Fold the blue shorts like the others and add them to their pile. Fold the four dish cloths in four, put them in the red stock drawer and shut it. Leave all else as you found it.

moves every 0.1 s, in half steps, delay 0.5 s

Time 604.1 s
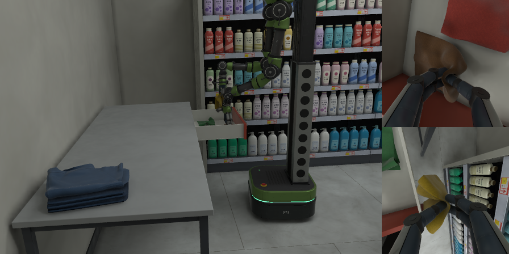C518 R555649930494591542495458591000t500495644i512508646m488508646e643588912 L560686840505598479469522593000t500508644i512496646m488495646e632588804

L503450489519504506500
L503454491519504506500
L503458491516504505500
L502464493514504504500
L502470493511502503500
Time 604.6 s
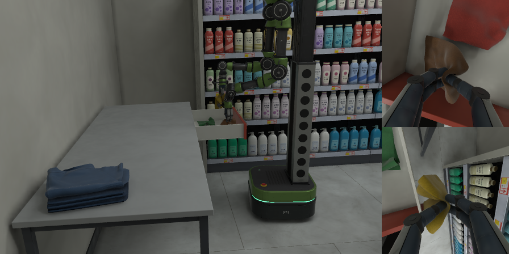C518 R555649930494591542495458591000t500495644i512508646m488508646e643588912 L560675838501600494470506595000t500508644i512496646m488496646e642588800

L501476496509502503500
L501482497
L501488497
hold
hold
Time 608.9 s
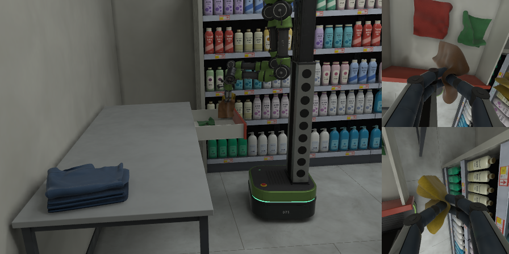C518 R573650942487591539497460592000t500495644i512508646m488508646e661587906 L559645861494599516485484597000t500508644i512496646m488496646e644588799

R545500527497500505500 L497482579509506501500
R547500527499498504500 L496484582509504501500
R547502527499498504500 L498486581509504501500
R542500526499498504500 L498488581511506501500
R537500523499500504500 L497490579511506501500
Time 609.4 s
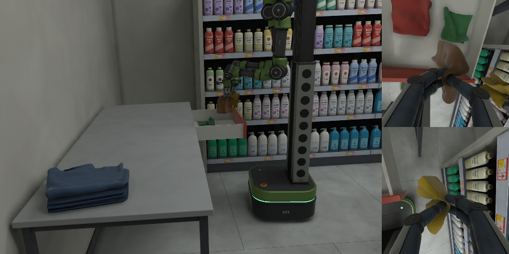C518 R582650948482591538498461592000t500495644i512508646m488508646e666586900 L559641877494597522489477597000t500508644i512496646m488496646e637588803

R534500520499500504500 L499492578509504501500
R528500516 L499494578509504501500
R523500511 L498496577509502501500
R516498509 L498498577509502501500
R510498505 L498498577511500501500
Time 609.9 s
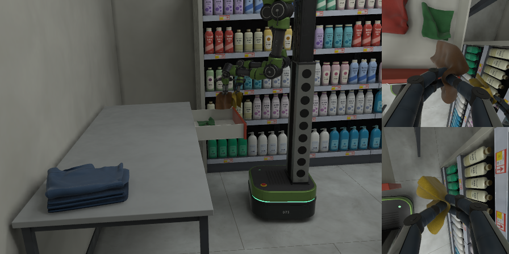C518 R590650954479591537498462592000t500495644i512508646m488508646e668584894 L557638894495596528493471596000t500508644i512496646m488496646e630587809

L499496578511500501500
L498496577509500501500
L498496577509500501500
L498498570509500501500
R501500497499500503500 L498498564508500499500
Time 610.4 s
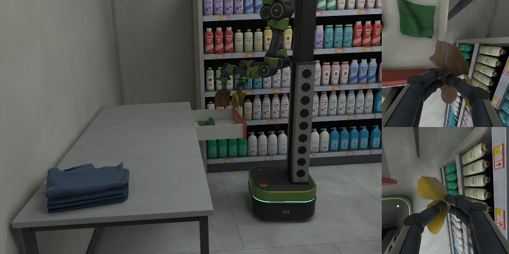C518 R594650956478590537499462593000t500495644i512508646m488508646e667584891 L556638910495594534495466594000t500508644i512496646m488496646e624585816

L499498553506500500500
L498498545506500500500
R504498499500500500500 L501498534
L502498525504500501500
hold
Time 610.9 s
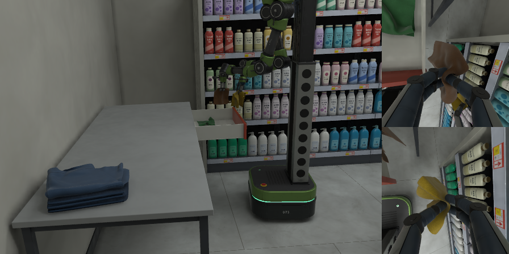C518 R595650957478590536499462593000t500495644i512508646m488508646e667584891 L556638926494592539495460592000t500508644i512496646m488496646e618582825

R501498497 L502498506
hold
hold
hold
hold
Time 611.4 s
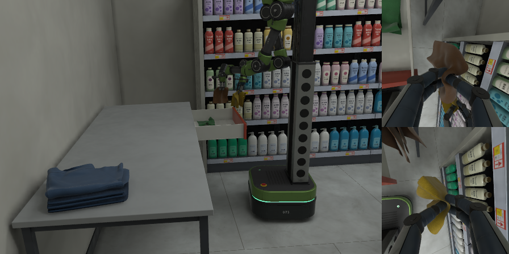C518 R595650957477590536499463593000t500495644i512508646m488508646e667584891 L555637933495591542495458590000t500508644i512496646m488496646e615580830

L501498497
R501498497 L501498496
hold
hold
hold
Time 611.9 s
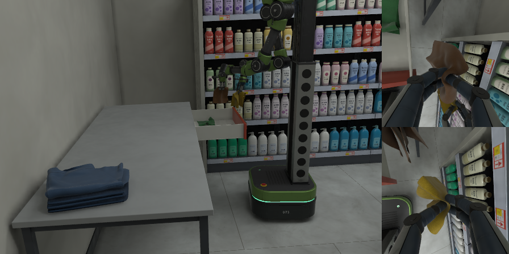C518 R595650956477590536499463593000t500495644i512508646m488508646e667584891 L555637934494590542495457590000t500508644i512496646m488496646e615580830

hold
R501500497
R501508497e500510500 L501508497e500510500
R501524497e500526500 L501524497e500526500
R501540497e500542500 L501542497e498542501
R502548499e500552500 L502548499e500550500
R502544499e500548500 L502544499e500548500
R502528499e500534500 L502528499e500532500
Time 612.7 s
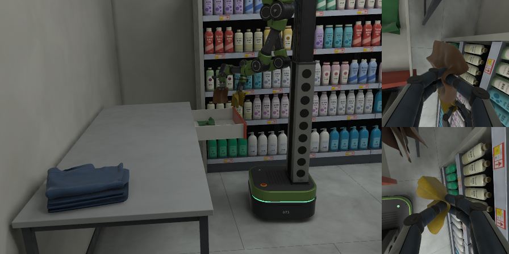C518 R595651956477590536499463593000t500495644i512508646m488508646e667584891 L555637933494590542495457590000t500508644i512496646m488496646e615580830

hold
hold
hold
hold
R501500497
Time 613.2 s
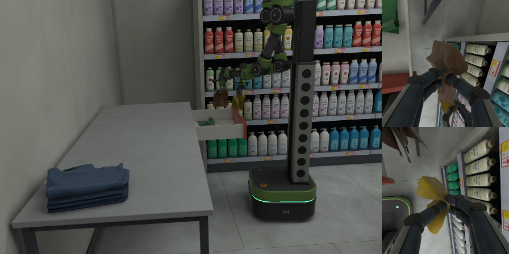C518 R595659956477590536499463593000t500495644i512508646m488508646e667593891 L555646934494590542495457590000t500508644i512496646m488496646e615589830

hold
L502502499
L502506499503500501500
L503514501504500501500
L503520503509500501500
L503528503511500501500
L503534501515500501500
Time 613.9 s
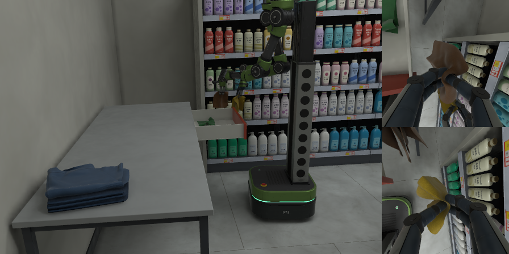C518 R595660956477590536499463593000t500495644i512508646m488508646e667593891 L555647934494590542495457590000t500508644i512496646m488496646e615589830

L503538501518502503500
L502540499520502502500
L503540495520500502500
L502536487515500501500
L502532474511500503500
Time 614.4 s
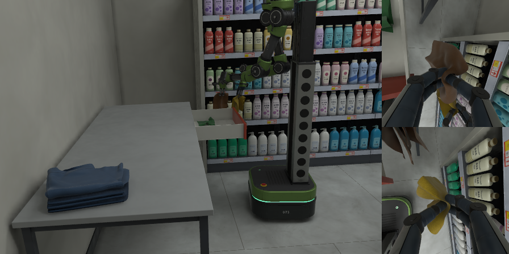C518 R595660956477590536499463593000t500495644i512508646m488508646e667593891 L555652935494588547495452588000t500508644i512496646m488496646e615589830

L502528461509500501500
L504524450
L504522444506500500500
L504518444506500500500
L504516444
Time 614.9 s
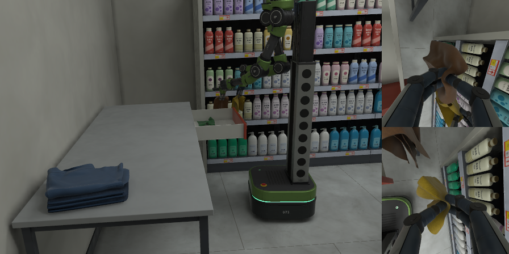C518 R595660956477590536499463593000t500495644i512508646m488508646e667593891 L555660933493582557497442582000t500508644i512496646m488496646e614589829

L504512448
L506512448
L504510448
L504512448
L504512448
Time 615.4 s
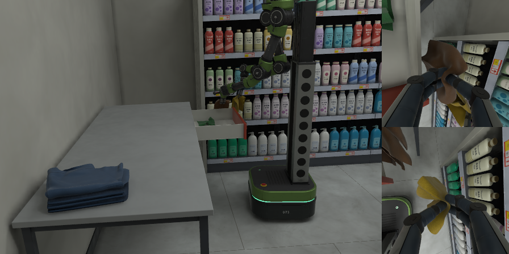C518 R595660956477590536499463593000t500495644i512508646m488508646e667593891 L556664923493579561497439579000t500508644i512496646m488496646e617592823

L504516450
L504516454
L503518459
L503518465
L503518472
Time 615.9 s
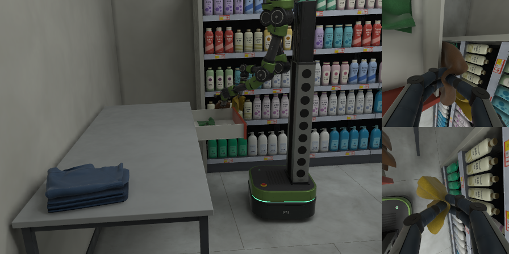C518 R595660956477590536499463593000t500495644i512508646m488508646e667593891 L556667913493579561497439579000t500508644i512496646m488496646e621594816

L503514478
L503512482
L502508487
hold
hold
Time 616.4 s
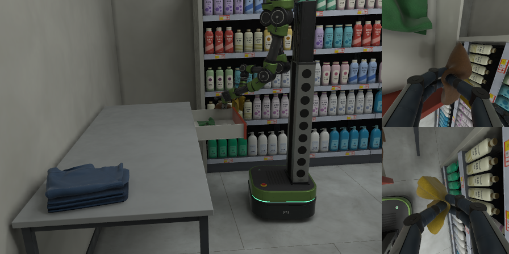C518 R595660956477590536499463593000t500495644i512508646m488508646e667593891 L557671905493579561497439579000t500508644i512496646m488496646e623595813

hold
hold
hold
hold
hold
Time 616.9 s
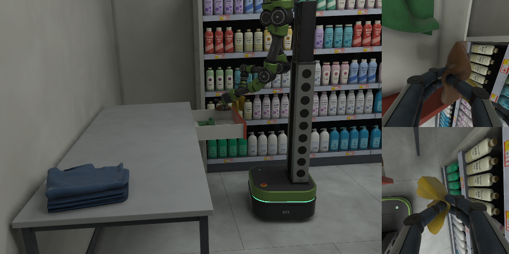C518 R595660956477590536499463593000t500495644i512508646m488508646e667593891 L557672902493579561497439579000t500508644i512496646m488496646e623595813

hold
hold
L503500497
L503504495
L503508491
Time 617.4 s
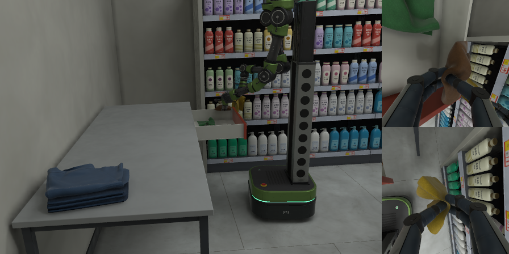C518 R595660956477590536499463593000t500495644i512508646m488508646e667593891 L557672902493579561497439579000t500508644i512496646m488496646e623595813

L502512487
L501514483
L502518480
L503522476
L504524473
L503528472498500501500
L503528472
L503528472496500499500
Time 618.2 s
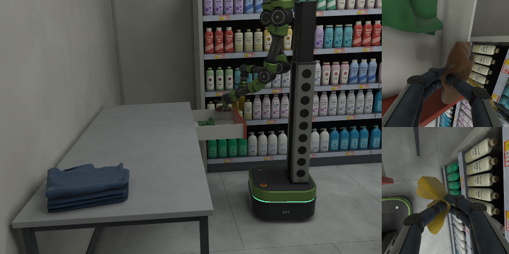C518 R595660956477590536499463593000t500495644i512508646m488508646e667593891 L557675900493579561497439579000t500508644i512496646m488496646e622595812

L503528472496500499500
L503528472494500500500
L503526470494500500500
L503526470494500500500
L503524470492500501500
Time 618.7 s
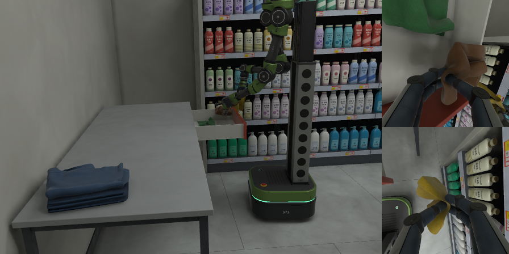C518 R595660956477590536499463593000t500495644i512508646m488508646e667593891 L557680895493579561497439579000t500508644i512496646m488496646e621595812

L504524469492500501500
L504522467489500499500
L503520470491500499500
L503516472491500499500
L503514476494500500500
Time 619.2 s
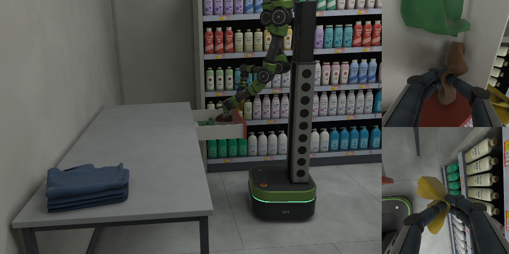C518 R595660956477590536499463593000t500495644i512508646m488508646e667593891 L558686889493582557497442582000t500508644i512496646m488496646e620595811

L504512480494500500500
L503508484
L502506487496500499500
hold
hold
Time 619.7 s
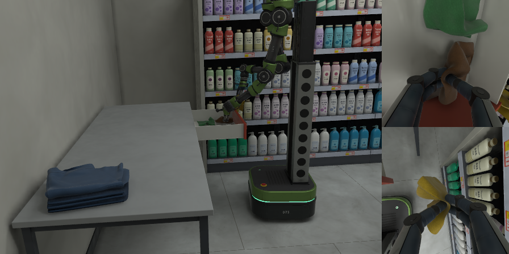C518 R595660956477590536499463593000t500495644i512508646m488508646e667593891 L558690883494585552496448585000t500508644i512496646m488496646e620595810

hold
hold
hold
hold
L503500501
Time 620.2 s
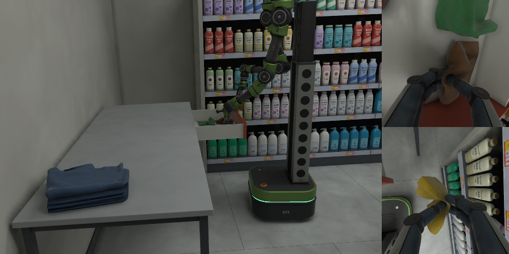C518 R595660956477590536499463593000t500495644i512508646m488508646e667593891 L558692880494587549496450587000t500508644i512496646m488496646e621595810

hold
hold
hold
hold
L502498499
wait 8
Lt500475485i500521488m500519489
L502500499498500501500t500482490i500513492m500512493
L501500497496500501500t500497498i500499498m500499499
L501498496494500500500t500504501i500492500m500493501
L502496493494498500500t500512502i500486501m500487502
L502496493494498500500t500510502i500490501m500490501
L501496491t500512501i500487500m500488500
L501494491496500499500t500504500i500496500m500496500
